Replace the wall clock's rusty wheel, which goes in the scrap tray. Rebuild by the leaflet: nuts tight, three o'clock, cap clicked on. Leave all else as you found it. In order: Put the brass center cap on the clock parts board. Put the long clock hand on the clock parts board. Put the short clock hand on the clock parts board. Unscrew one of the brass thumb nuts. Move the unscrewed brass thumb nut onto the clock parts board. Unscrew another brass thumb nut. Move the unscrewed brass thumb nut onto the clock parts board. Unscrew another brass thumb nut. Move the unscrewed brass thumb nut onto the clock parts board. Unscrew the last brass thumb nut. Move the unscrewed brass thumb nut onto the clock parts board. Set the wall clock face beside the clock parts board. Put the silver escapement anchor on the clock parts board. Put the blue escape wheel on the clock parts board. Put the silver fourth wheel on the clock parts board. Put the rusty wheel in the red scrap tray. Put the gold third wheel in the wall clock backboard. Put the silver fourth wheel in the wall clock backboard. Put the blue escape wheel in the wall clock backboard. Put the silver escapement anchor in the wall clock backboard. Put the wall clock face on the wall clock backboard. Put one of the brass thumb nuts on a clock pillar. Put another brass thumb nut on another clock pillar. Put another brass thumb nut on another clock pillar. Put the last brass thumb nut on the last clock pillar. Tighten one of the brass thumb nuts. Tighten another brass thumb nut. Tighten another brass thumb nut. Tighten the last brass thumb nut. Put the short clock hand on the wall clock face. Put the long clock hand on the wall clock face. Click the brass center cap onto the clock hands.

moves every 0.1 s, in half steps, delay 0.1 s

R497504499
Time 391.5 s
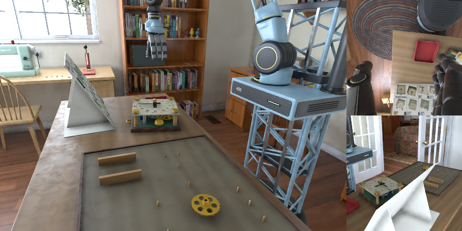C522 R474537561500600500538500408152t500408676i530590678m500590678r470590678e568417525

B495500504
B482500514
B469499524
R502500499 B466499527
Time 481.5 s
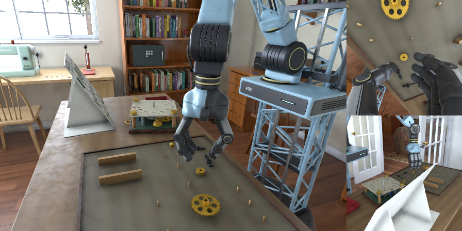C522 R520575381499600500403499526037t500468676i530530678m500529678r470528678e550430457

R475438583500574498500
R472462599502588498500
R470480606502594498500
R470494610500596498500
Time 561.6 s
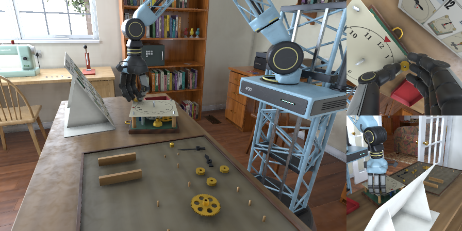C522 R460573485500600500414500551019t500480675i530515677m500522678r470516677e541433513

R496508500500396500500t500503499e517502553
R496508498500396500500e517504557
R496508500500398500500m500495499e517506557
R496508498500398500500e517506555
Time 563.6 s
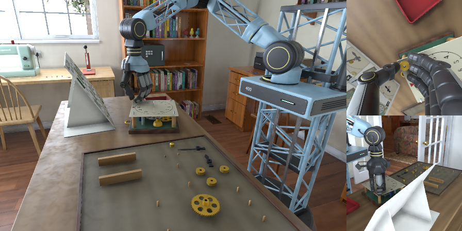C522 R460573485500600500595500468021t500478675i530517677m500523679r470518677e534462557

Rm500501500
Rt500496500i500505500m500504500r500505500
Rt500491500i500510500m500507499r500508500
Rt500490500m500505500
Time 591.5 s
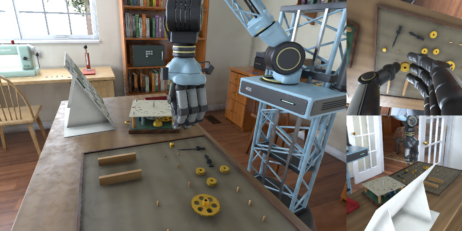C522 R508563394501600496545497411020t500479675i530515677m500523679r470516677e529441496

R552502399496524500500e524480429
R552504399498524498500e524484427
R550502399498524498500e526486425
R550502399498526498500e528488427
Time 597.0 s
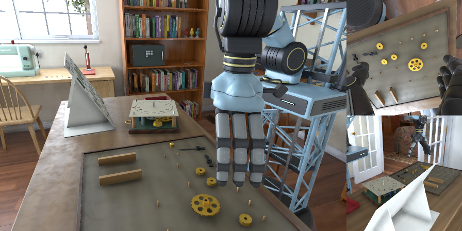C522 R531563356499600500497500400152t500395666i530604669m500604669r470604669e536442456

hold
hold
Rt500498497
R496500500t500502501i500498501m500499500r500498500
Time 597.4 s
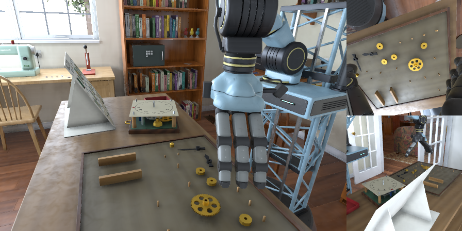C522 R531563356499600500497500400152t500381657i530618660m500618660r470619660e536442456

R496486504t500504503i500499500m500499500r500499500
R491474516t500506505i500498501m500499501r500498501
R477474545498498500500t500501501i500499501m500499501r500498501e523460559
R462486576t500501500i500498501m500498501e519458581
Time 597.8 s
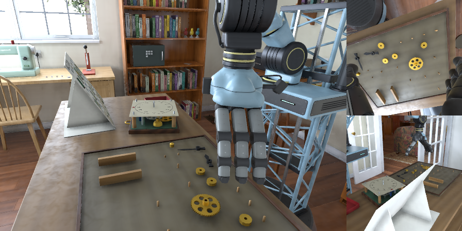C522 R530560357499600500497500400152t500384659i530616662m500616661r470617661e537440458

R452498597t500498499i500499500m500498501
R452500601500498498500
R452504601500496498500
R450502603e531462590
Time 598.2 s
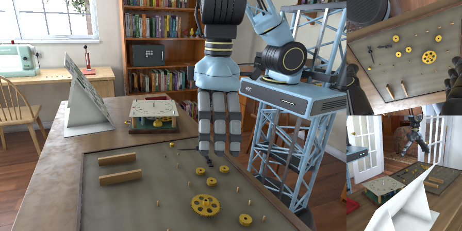C522 R522558375499600499499499400152t500383659i530613663m500615662r470615662e538435473

R452504605500498500500i500502499e533466590
R450502603500496500500
R452504603
R450504603500498498500
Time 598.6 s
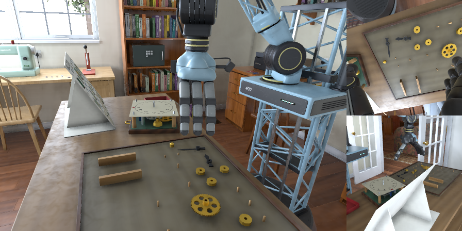C522 R513558396499600498502498400152t500383659i530614662m500615662r470615662e540431489

R450502603500498500500e544474579
R450502603500498500500
R452502603500498500500
R452504603500496500500
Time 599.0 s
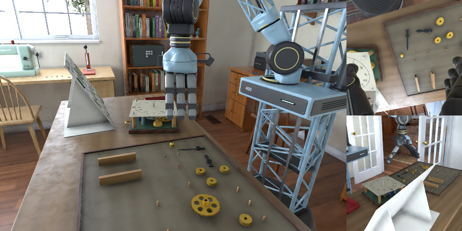C522 R503558417500600497503497400152t500383659i530615662m500615662r470615662e544429504

R450504603e544484571
R450504603e542488570
R450502603500498500500
R452502603
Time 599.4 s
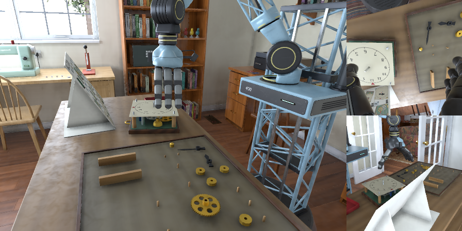C522 R494558438500600497505497400152t500383659i530615662m500615662r470615662e547429518

R450504601500496500500
R452512599e535500560
R459536584
R470560562
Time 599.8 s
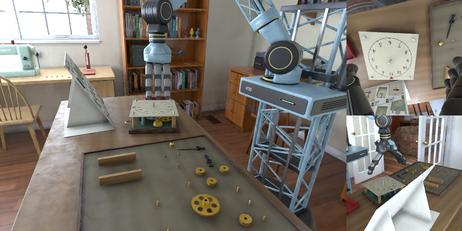C522 R485559458500600496508496400152t500383659i530615662m500615662r470615662e550431530

R480564531502498500500
R491552512
R496530500
hold
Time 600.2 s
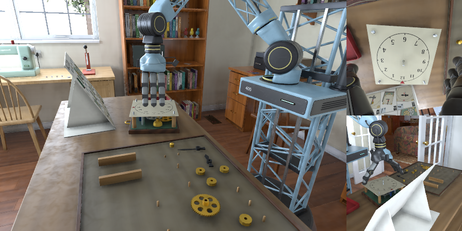C522 R481569467501600496509496400152t500383659i530615662m500615662r470615662e545437535

hold
hold
R500516498
R500532498
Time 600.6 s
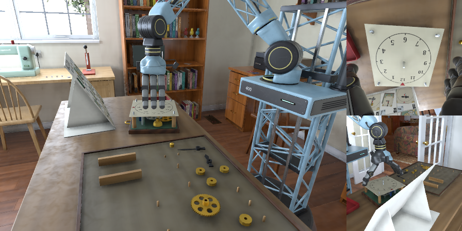C522 R481571467500600497509497400152t500383659i530615662m500615662r470615662e544437534

R498542498
R496544500e503502510
R498540498
R498536500
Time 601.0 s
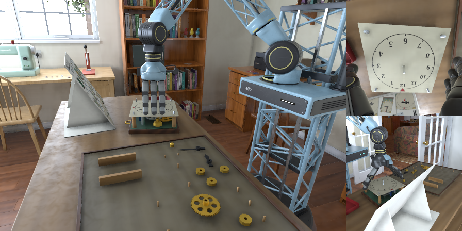C522 R481577467500600497509497400152t500383659i530615662m500615662r470615662e541440534

R498520500
R498510500
hold
Rt500504503i500498501m500499501r500498501
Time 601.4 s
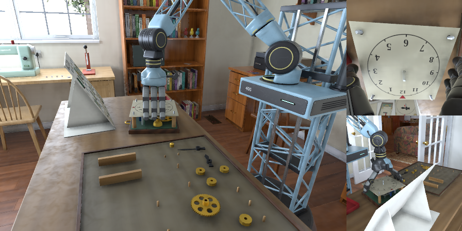C522 R481582467500600497509497400152t500383659i530615662m500615662r470615662e538442534

Rt500507506i500494504m500495503r500495504
R498502498r500495504
Rt500506505i500495503r500495503
Rt500504503i500496503m500496502
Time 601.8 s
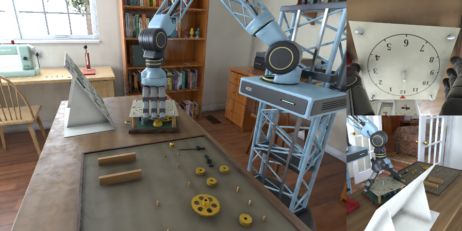C522 R481582467500600497509497400152t500388663i530611665m500611664r470611665e538442534

Ri500499501m500499501r500497502
Rt500504502i500498501m500498501r500497502
Rt500508505i500497502m500496502r500495503
Rt500508505i500496502
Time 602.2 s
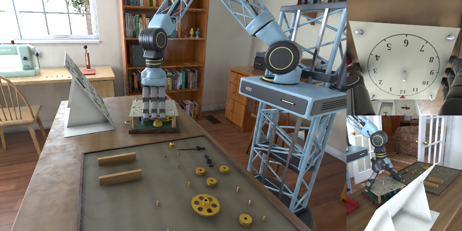C522 R481582467500600497509497400152t500392666i530607667m500609666r470607667e538442534

Rt500510506i500496502m500495503r500495503
Rt500511506i500495502r500494503
Rt500511506i500495503m500496503r500493504
Rt500511506
hold
Rr500494503
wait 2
R498502498
R498496498
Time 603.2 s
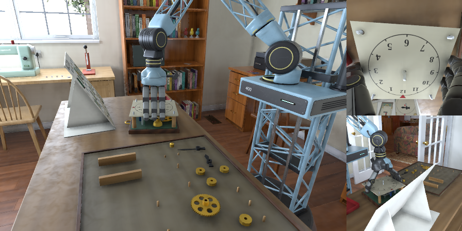C522 R481581467500600497509497400152t500394667i530605668m500605668r470605669e539442534

R498492498
R496490498
hold
hold
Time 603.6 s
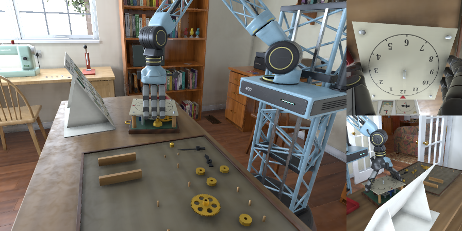C522 R481580467500600497509497400152t500394667i530605669m500605669r470605669e539441534

hold
Rt500505503i500498501m500499501r500497502
Rt500501500i500500501m500500501r500500501
Rt500499500i500501500m500500499r500501500
Rt500499499i500501499m500501499r500501499
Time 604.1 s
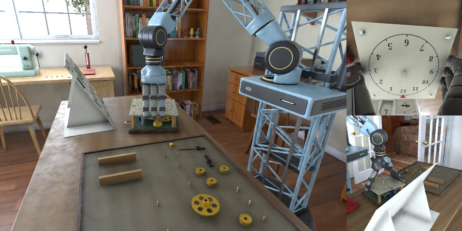C522 R481580467500600497509497400152t500393667i530605669m500606669r470605669e540441534

Rt500499499i500501498m500502498r500501498
Ri500502498m500503498r500502498
Rt500495496i500506496m500506496r500506496
Rt500492494i500508495m500508495r500508495
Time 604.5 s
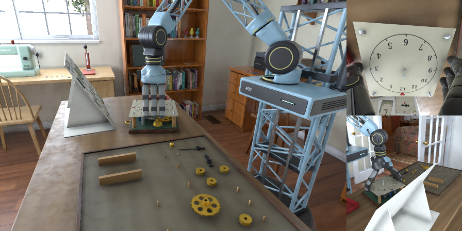C522 R481579467500600497509497400152t500391665i530607667m500608666r470607667e540441534

Rt500492494
Ri500505497r500505497
hold
hold
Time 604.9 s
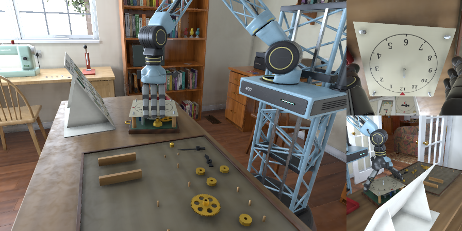C522 R481579467500600497509497400152t500384660i530615662m500614662r470615662e540441534

Rt500499499
hold
R498498498
R498488498
R498476498
R498468500
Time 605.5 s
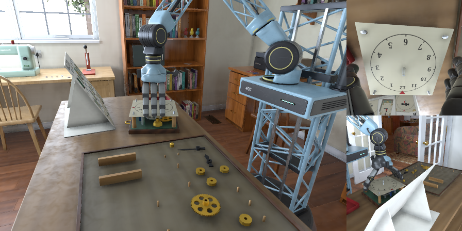C522 R481577467500600497509497400152t500384659i530615662m500614662r470615662e541439534

R498468500
R498474498
R496484500
hold
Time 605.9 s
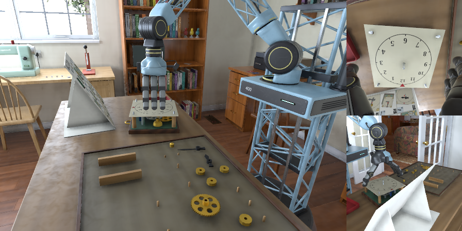C522 R481571467500600497509497400152t500384659i530615662m500614662r470615662e544437534

hold
R498504498
hold
R498504498
R498518498
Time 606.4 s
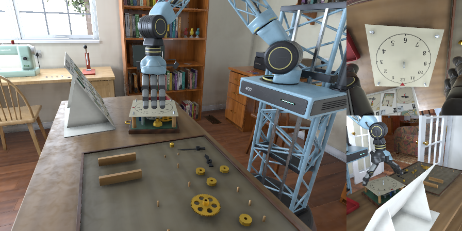C522 R481571467500600497509497400152t500384659i530615662m500614662r470615662e545436534

R496532498e509498511
R496542498
R496544500
R498540498
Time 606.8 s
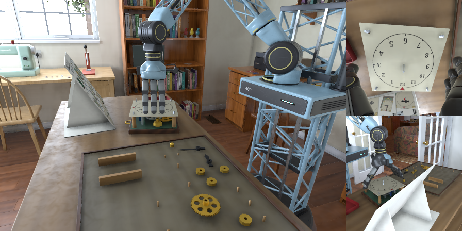C522 R481576467500600497509497400152t500384659i530615662m500614662r470615662e542439534

R498536498
R498522500
hold
hold
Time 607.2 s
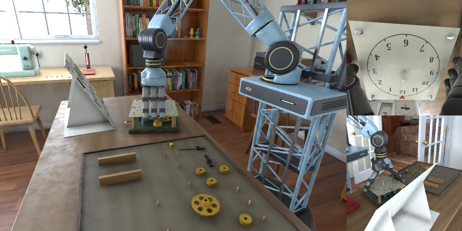C522 R481582467500600497509497400152t500384659i530615662m500614662r470615662e538442533

Rt500503502i500499500m500499500r500499500
Rt500506505i500495503m500495503r500496502
Rr500495502
Ri500495503m500495504r500495503
Rt500503503i500496503m500496503r500495504
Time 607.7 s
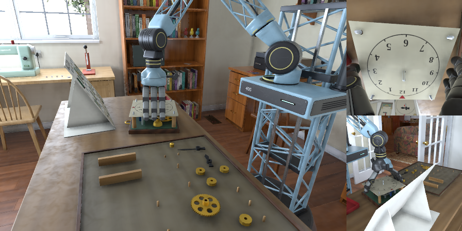C522 R481582467500600497509497400152t500387662i530612664m500611664r470612664e538442533

Rt500501501i500498501m500499501r500500501
Rt500507504i500495503m500496502r500497502
Rt500503502i500499501m500499501r500499501
Rt500501501i500499501r500498501
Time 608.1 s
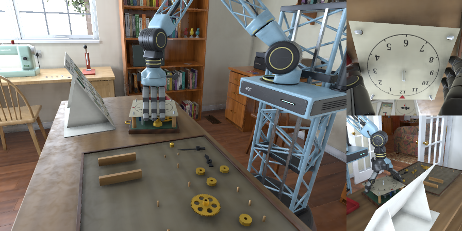C522 R481582467500600497509497400152t500391665i530607667m500607667r470608666e538442533

Rt500499500
Ri500499501m500498501r500498501
Ri500495504m500494504r500495504
Rr500496503
Ri500494504m500498501r500496503
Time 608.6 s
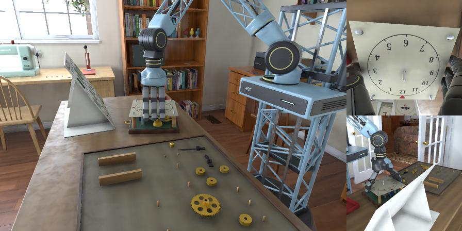C522 R481582467500600497509497400152t500390665i530605669m500605669r470605669e538442533

Rt500506504i500498501r500499500
Rt500513507i500496501m500496501r500497501
Rt500519510i500493503m500492504r500494503
Rt500519510i500490505m500491505r500492504
Rm500490505r500491504
hold
Rt500516508
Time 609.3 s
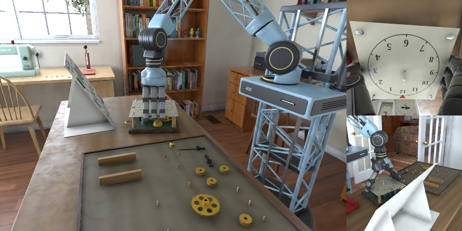C522 R481581467500600497509497400152t500393667i530604670m500604670r470603669e539441533

hold
hold
R496502498
R496496498
R496492498
R498490498
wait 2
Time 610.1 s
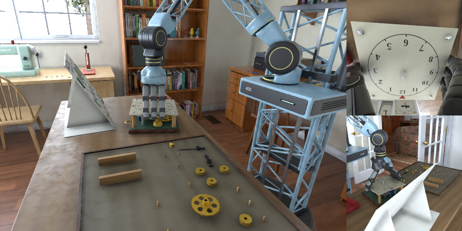C522 R481580467500600497509497400152t500393667i530604670m500603670r470603669e539441533

hold
Rt500512506i500493503m500493503r500494503
Rt500504502i500498501m500498501r500498501
Rt500499500i500501500m500501500r500501500
Ri500501499m500501499r500501499
Rt500500499i500501499m500501499r500501499
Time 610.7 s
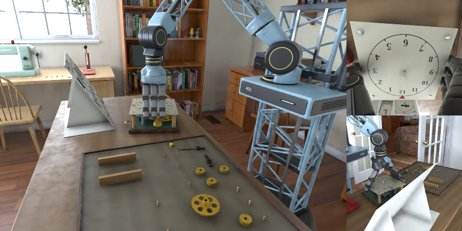C522 R481580467500600497509497400152t500391665i530605670m500604669r470604669e540441533

Rt500500499i500502498m500502498r500502498
Rt500496496i500505496m500505496r500505496
Rt500490492i500510493m500509494r500509494
Rt500492494m500509495r500508495
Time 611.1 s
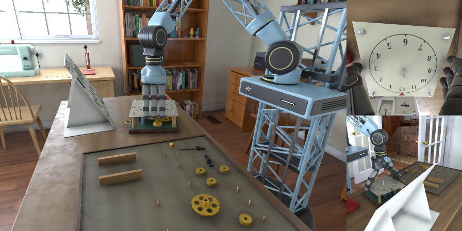C522 R481580467500600497509497400152t500390664i530607667m500607667r470607666e540441533

Rt500495496r500506497
Rm500503498
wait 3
R496502500
R496492500
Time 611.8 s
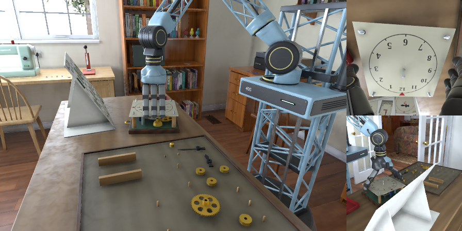C522 R481580467500600497509497400152t500384659i530614662m500615662r470615662e540441533

R498482498
R498472498
R498468498e545470515
R496470500
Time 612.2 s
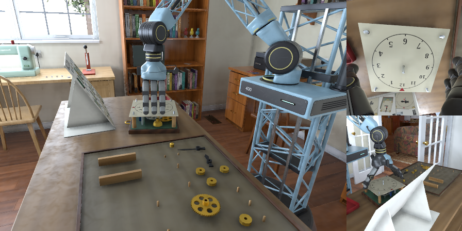C522 R481575467500600497509497400152t500384659i530614662m500615662r470615662e542439533

R498478500
R496490498
R498498498
hold
